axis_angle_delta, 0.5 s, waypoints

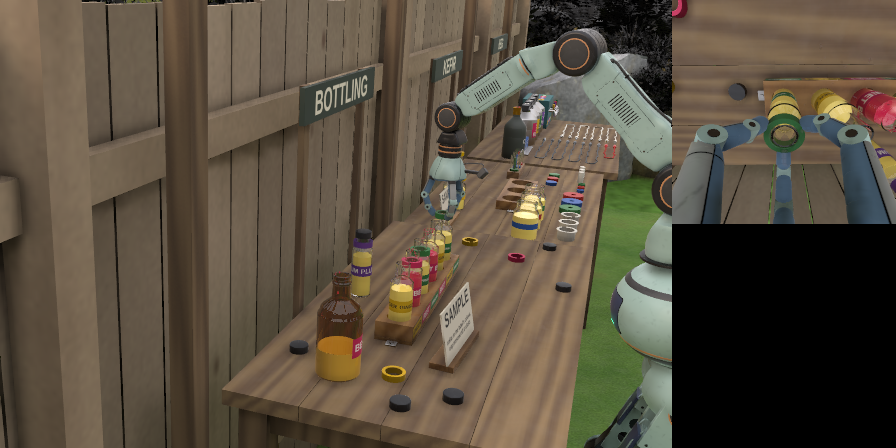R 534 -114 169, 0 1 -100, 50 86 1, 41, tips 0 -28 146, 25 14 146, -24 14 146. Base. Camera 153 1870 743, 31 -90 -30, -94 -34 4

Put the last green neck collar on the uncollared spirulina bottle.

position: 0.0 0.1 -1.3; gripper: 2.6; thumb: 0.0 0.9 -0.3; index: -1.3 -0.7 -0.5; middle: 1.3 -0.8 -0.6
base: 0.0 0.0 0.0
